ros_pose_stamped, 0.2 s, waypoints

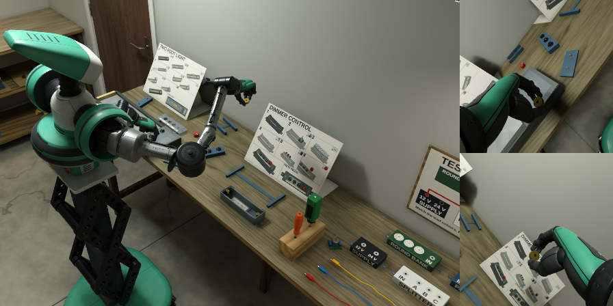R 594 -281 1288, 35 -3 -94, 88 34 32, 18, tips 15 29 124, 23 62 125, 7 63 125, -10 43 56, -22 42 51. L 376 146 949, 1 1 -100, -93 37 -1, 17, tips 15 -30 124, 24 -61 126, 6 -62 125, -10 -40 62, -21 -39 56. Base. Camera -494 -1367 2232, 53 57 -62, 74 -67 2
right_pose: {position: {x: 0.5943, y: -0.2808, z: 1.2884}, orientation: {x: 0.565, y: 0.806, z: 0.089, w: 0.152}}
right_gripper: {position: 0.0183}
right_thumb: {thumb_x: 0.0151, thumb_y: 0.0290, thumb_z: 0.1241}
right_index: {index_x: 0.0233, index_y: 0.0617, index_z: 0.1253}
right_middle: {middle_x: 0.0067, middle_y: 0.0630, middle_z: 0.1250}
right_ring: {ring_x: -0.0102, ring_y: 0.0426, ring_z: 0.0559}
right_little: {little_x: -0.0221, little_y: 0.0423, little_z: 0.0508}
left_pose: {position: {x: 0.3758, y: 0.1464, z: 0.9489}, orientation: {x: -0.559, y: 0.829, z: 0.000, w: 0.005}}
left_gripper: {position: 0.0172}
left_thumb: {thumb_x: 0.0152, thumb_y: -0.0297, thumb_z: 0.1241}
left_index: {index_x: 0.0241, index_y: -0.0615, index_z: 0.1255}
left_middle: {middle_x: 0.0062, middle_y: -0.0624, middle_z: 0.1246}
left_ring: {ring_x: -0.0096, ring_y: -0.0399, ring_z: 0.0619}
left_little: {little_x: -0.0205, little_y: -0.0392, little_z: 0.0557}
base: {forward: 0.0000, left: 0.0000, turn_left: 0.000}

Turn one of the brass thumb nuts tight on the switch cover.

right_pose: {position: {x: 0.5943, y: -0.2805, z: 1.2887}, orientation: {x: 0.565, y: 0.806, z: 0.089, w: 0.152}}
right_gripper: {position: 0.0028}
right_thumb: {thumb_x: 0.0151, thumb_y: 0.0370, thumb_z: 0.1222}
right_index: {index_x: 0.0230, index_y: 0.0581, index_z: 0.1242}
right_middle: {middle_x: 0.0061, middle_y: 0.0586, middle_z: 0.1237}
right_ring: {ring_x: -0.0106, ring_y: 0.0421, ring_z: 0.0565}
right_little: {little_x: -0.0217, little_y: 0.0423, little_z: 0.0506}
left_pose: {position: {x: 0.3755, y: 0.1470, z: 0.9491}, orientation: {x: -0.381, y: 0.925, z: -0.001, w: 0.001}}
left_gripper: {position: 0.0024}
left_thumb: {thumb_x: 0.0159, thumb_y: -0.0426, thumb_z: 0.1205}
left_index: {index_x: 0.0220, index_y: -0.0532, index_z: 0.1226}
left_middle: {middle_x: 0.0061, middle_y: -0.0573, middle_z: 0.1227}
left_ring: {ring_x: -0.0096, ring_y: -0.0399, ring_z: 0.0589}
left_little: {little_x: -0.0203, little_y: -0.0392, little_z: 0.0546}
base: {forward: 0.0000, left: 0.0001, turn_left: 0.000}
